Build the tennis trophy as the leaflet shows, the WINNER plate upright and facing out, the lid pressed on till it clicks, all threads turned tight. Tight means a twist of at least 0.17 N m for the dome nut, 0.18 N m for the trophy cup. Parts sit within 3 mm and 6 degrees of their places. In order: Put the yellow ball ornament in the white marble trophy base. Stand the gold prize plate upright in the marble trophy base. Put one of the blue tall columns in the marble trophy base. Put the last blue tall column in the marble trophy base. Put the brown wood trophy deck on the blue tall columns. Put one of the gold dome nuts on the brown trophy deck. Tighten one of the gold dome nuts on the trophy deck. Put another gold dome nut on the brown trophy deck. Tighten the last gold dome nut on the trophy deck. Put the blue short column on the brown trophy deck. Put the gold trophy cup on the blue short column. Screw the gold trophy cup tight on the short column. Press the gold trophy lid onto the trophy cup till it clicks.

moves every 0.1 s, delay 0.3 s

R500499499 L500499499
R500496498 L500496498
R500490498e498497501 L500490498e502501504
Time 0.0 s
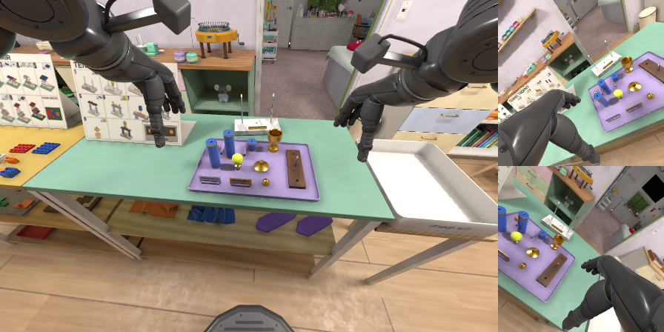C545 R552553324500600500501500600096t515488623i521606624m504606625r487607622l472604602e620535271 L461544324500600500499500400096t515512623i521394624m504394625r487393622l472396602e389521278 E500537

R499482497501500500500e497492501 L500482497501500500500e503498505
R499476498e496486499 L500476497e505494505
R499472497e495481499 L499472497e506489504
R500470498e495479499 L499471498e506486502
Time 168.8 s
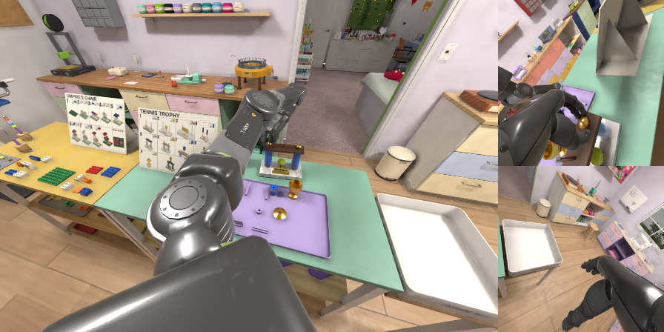C542 R625557228500600500591500541096t515488623i521606624m504606625r487607622l472604602e601545147 L521611411500600500580500560028t515475624i523431625m506432625r490460566l479461559e503552360 E566542

L499499498500508500500t500496500m500505500e493492502
L499498499501516500500t500496500i500504500m500505500
L499498499501526500500t500501500i500504500
L500498499500541499500i500504500m500500499
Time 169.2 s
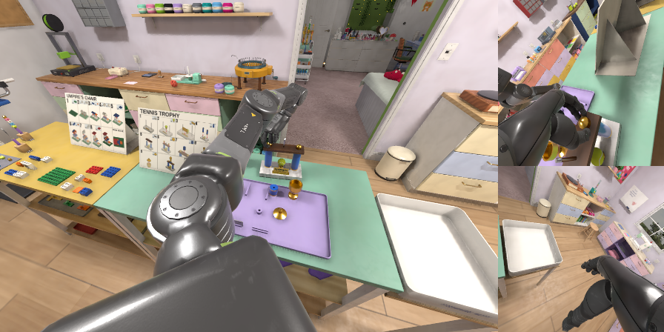C542 R626557228500600500591500541096t515488623i521606624m504606625r487607622l472604602e601545147 L521611410500600500583500556021t515472624i523435625m506436626r490460566l479461559e502551360 E566542

L500498499500553500500t501490498i500503499m500505498
L500499498500559500500t502476492i499509496m500512494r500500497l500499498
L500499498500561500500t504464485i498515494m499518492l501500497
L500499498500561500500t502467485m499518491l501499497
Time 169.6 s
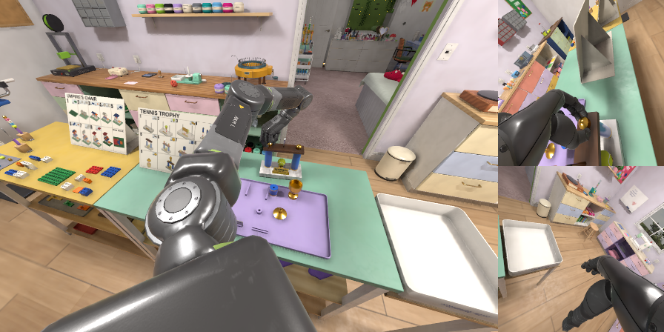C542 R626557228500600500591500541096t515488623i521606624m504606625r487607622l472604602e601545147 L521611411500600500600500509020t515472624i524438625m506437625r490460566l479461559e490545362 E566542

L500498497500560500500r500500497l501499498
L499498497500560499500t501470487m500517492l501499498
L499498498500560499500t500472488i497513495m500516492r500500497l500500498
L499498498500560499500t499474489i497512496m500515493r500499497l500500498
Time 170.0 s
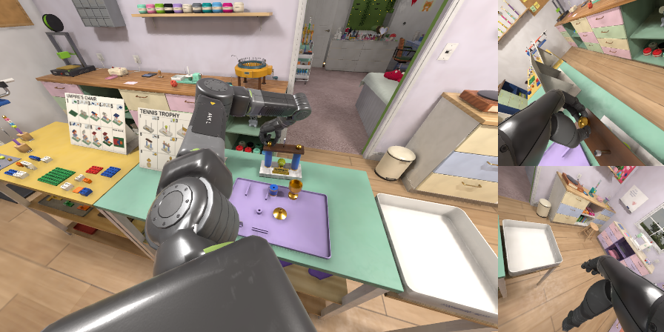C542 R626557228500600500591500541096t515488623i521606624m504606625r487607622l472604602e601545147 L521612410500600500574500433015t517468624i524439624m505439625r490460562l479460556e470546362 E566542

L499498497500560500500t498476491i498510497m500514494l500500498
L499498497500560500500t498478492m500513495r500499497l500499498
L499499497500557500500t497479493i499510497l500499498
L499499498500551499500t497481493i498509497m500512495r500499498e476504487
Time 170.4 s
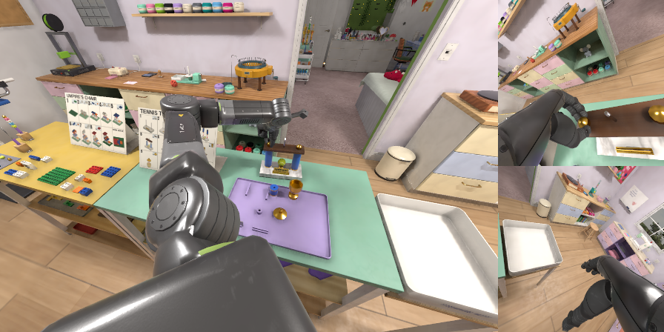C542 R626557228500600500591500541096t515488623i521606624m504606625r487607622l472604602e601545147 L522612410500600499503499400015t518468624i523438625m505438625r490459559l479460554e448555356 E566542

L499499498499547499500t497482494m500512495l500499499
L498499498499544499500t498484494i498507497m500511495r500499499l500499499
L499499499499543500500i499508497m500513494r500499499
L498499499499543500500t499483494
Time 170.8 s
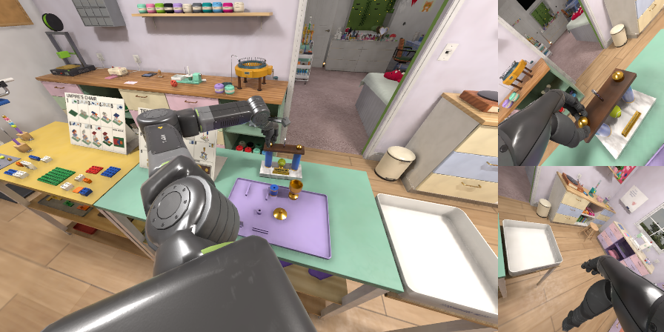C542 R626558228500600500591500541096t515488623i521606624m504606625r487607622l472604602e601545147 L522612410499600500436500423016t516468624i523438625m506437626r490458557l478459552e439559351 E566542

L499499499499544500500t499479492i499510497m500515493
L499499499498546500500t500475490i498511496m500516492
L499499499498549500500i498512496m499517492
L498499499498552500500
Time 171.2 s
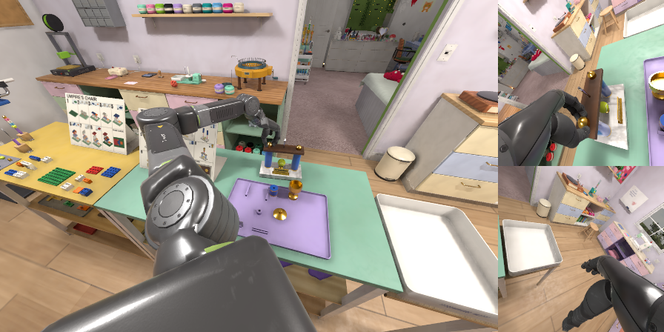C542 R626558228500600500591500541096t515488623i521606624m504606625r487607622l472604602e601545147 L521612410499600501404499471016t515468624i524438624m506437625r490457556l478458551e441557353 E566542

L499498499499555500500t500474490m499517493
L499497500500554500500t500475490
L500498500499551500500i498511496
L500498499499541500500t499479492i498509497m500515493e567510506
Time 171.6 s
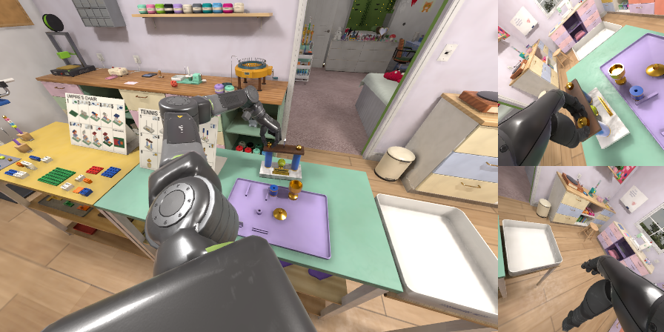C542 R626558228500600500591500541096t515488623i521606624m504606625r487607622l472604602e601545147 L521612410499600501408499539015t515468624i524439624m505438625r490457556l478458551e458552360 E566542

L500498498499523500500t499477491i498510497m500516493
Lt499478492
L500498499500501501500m500515494
Lt498484495i499505498m499512495
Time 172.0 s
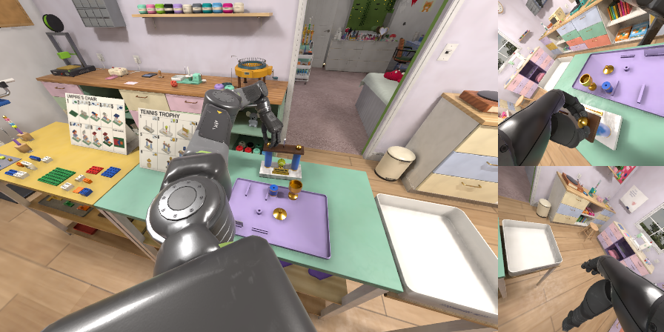C542 R626558228500600500591500541096t515488623i521606624m504606625r487607622l472604602e601545147 L521612410500600500441500581015t515468624i523439624m506438625r490457556l478458551e480552363 E566542

Lt498486496i499504499m499511496
hold
hold
L500498499
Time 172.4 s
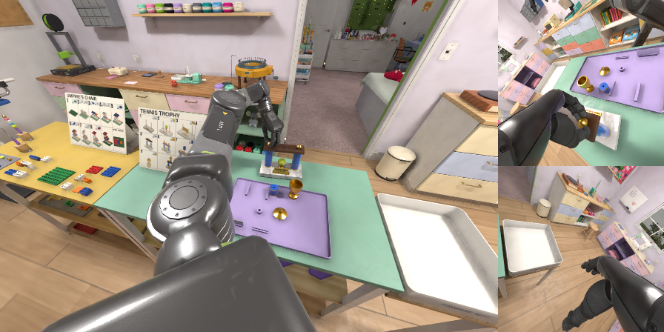C542 R626557228500600500591500541096t515488623i521606624m504606625r487607622l472604602e601545147 L521611410500600500442500581016t515469624i524439625m506437625r490457556l478458551e482553363 E566542

Lt498486496
Lt498487496
Li499504499m500510496
Lt499485495i499505498m500511495
Lt498487496i499504499m500510496
Lt499490497i500503499m500508497
L500498500500497500500t499496499i500501500m500503499
L501498499500494500500t500501500i500499500m500499500
L501498499500487500500t500501500m500499500
L500498499501479500500t500502500i499498500m500498500
L499498499501464500500t500502500i500498500m500498500
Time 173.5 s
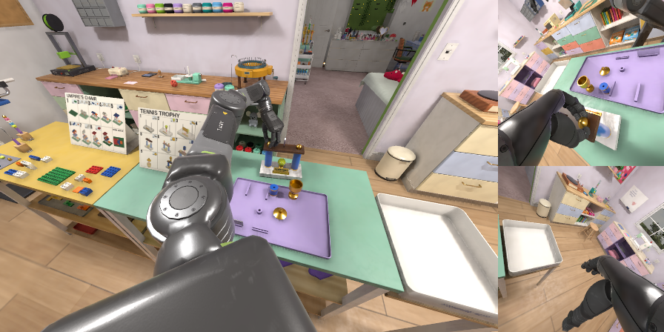C542 R626557228500600500591500541096t515488623i521606624m504606625r487607622l472604602e601545147 L521611410500600500440500580018t515470624i524438625m506437626r490457556l478458551e481553363 E566542

L499498498501452500500t500504500i500496500m500496500
L499498498500446499500i500497500
L500498498500445499500
L500498498500448499500r500500503l501502502
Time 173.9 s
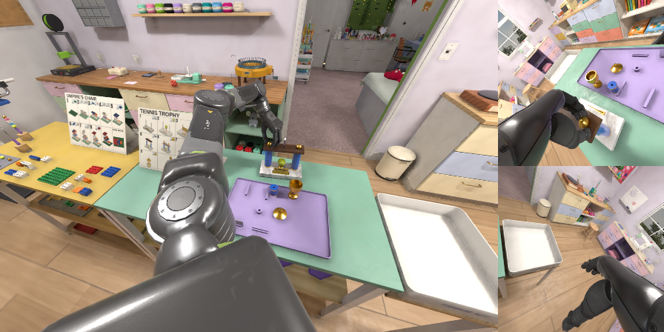C542 R626557228500600500591500541096t515488623i521606624m504606625r487607622l472604602e601545147 L521611410499600500416499554023t515472624i524435625m506434626r490457556l478458551e462552361 E566542

L501498498501452499500r500501504l500501503
L501499498501456500500t500499500r500502507l500501504
L502499498500457500500m500500499r500501504l500501503e485504490
L501499499500457500500r500500504l501503504
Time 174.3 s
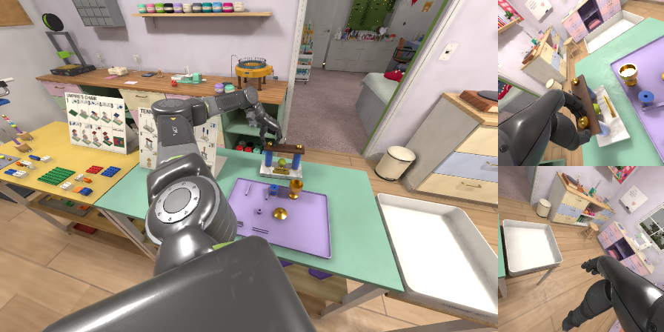C542 R626557228500600500591500541096t515488623i521606624m504606625r487607622l472604602e601545147 L521611410499600499401499486029t515475624i524432625m506432626r490458557l478459552e443555354 E566542

L501498499500458499500r500500502l501502503
L501499499501456500500r500500502l501500504
L501499500501453500500r500500502l500500502
L502499500501450500500r500500502
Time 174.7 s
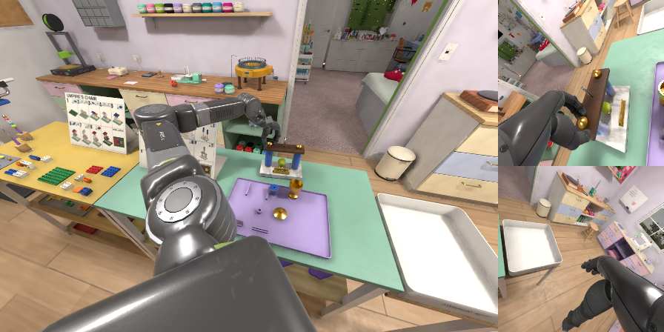C542 R626557228500600500591500541096t515488623i521606624m504606625r487607622l472604602e601545147 L521611410499600499425499434028t515474625i524432625m506432625r490459563l479461557e438556352 E566542

L502499500500445500500l500500501
L502499500500441500500r500501501
L501499500500439501500
L501499500500438501500e555492518
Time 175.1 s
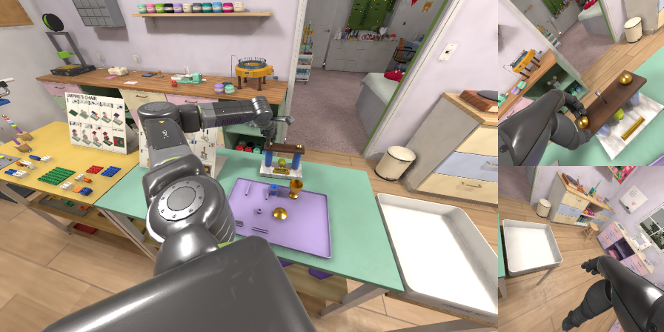C542 R626557228500600500591500541096t515488623i521606624m504606625r487607622l472604602e601545147 L522611410500600500478500402028t515474625i524432625m506432625r490459565l479461559e445554355 E566542

L500499499499438501500
L500498499499438501500e557493510
L500500499499438501500
L500498499500439501500
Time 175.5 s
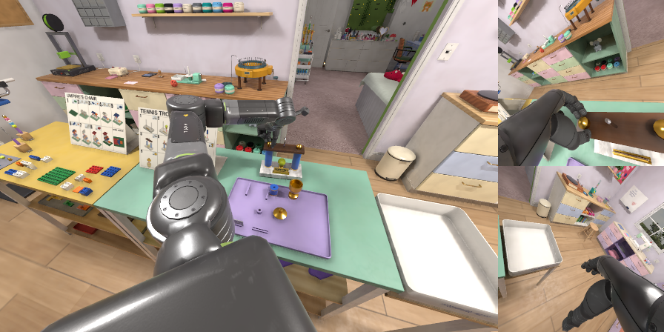C542 R626558228500600500591500541096t515488623i521606624m504606625r487607622l472604602e601545147 L522612411501600500556499417028t515474625i524432625m506432625r490460566l479461560e465552362 E566542

L500498498499440501500e551504499
L499499498499443501500e549501496
L500498498499449500500e547497495
L499498498500457500500e541496493
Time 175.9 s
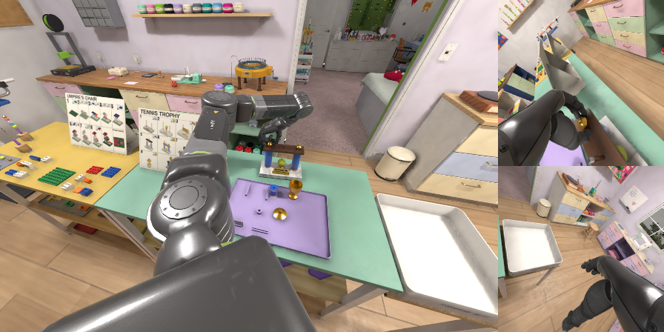C542 R626558228500600500591500541096t515488623i521606624m504606625r487607622l472604602e601545147 L522612411501600501599499485028t515474625i524432625m506432625r490460566l479461560e485553363 E566542

L499497499501465500500e537498492
L499497499501479500500
L500497500
hold
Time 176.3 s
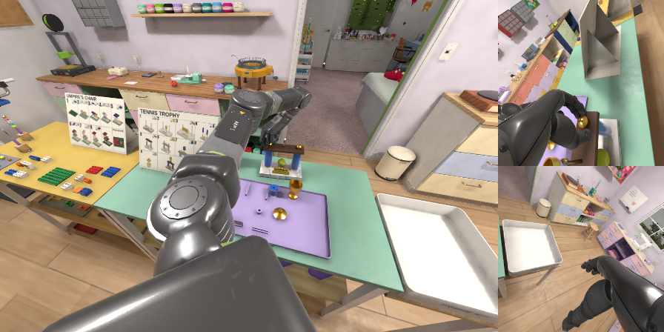C542 R626558228500600500591500541096t515488623i521606624m504606625r487607622l472604602e601545147 L522612410500600500587500549028t515474625i524432625m506432625r490460566l479461560e501552360 E566542

hold
hold
hold
hold
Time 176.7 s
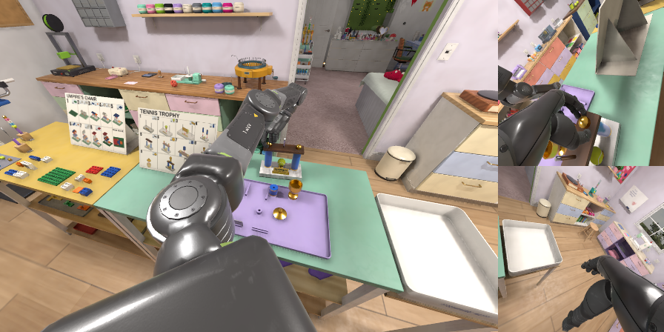C542 R625557228500600500591500541096t515488623i521606624m504606625r487607622l472604602e601545147 L522611411500600500580500560028t515474625i524432625m506432625r490460566l479461560e504552360 E566542

L499499498
hold
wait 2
L499498498500503500500t500496500i500504500m500503500
L499498498500507500500t500495500i500505500m500504500
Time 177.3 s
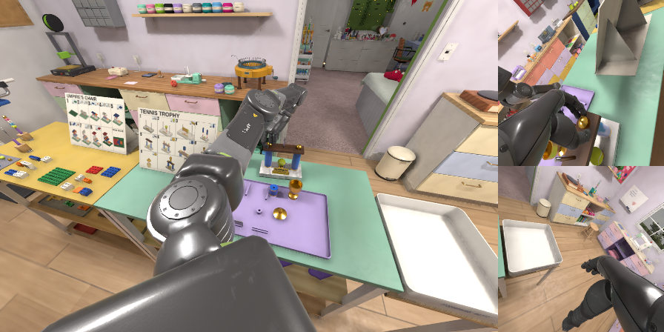C542 R626557228500600500591500541096t515488623i521606624m504606625r487607622l472604602e601545147 L521612411500600500581500559028t515474625i524432625m506432625r490460566l479461560e503552360 E566542

L499497499500514500500t500495500i500505500m500504500
L499498499500522500500t500495500i500505500m500504500
L500498498500536500500t500500499i500501500m500504500
L500498498500549500500t500492498i499504499m500503499l500500499e462480504
L500498498500557500500t501479492i498510496m500508496r500500497l500500498
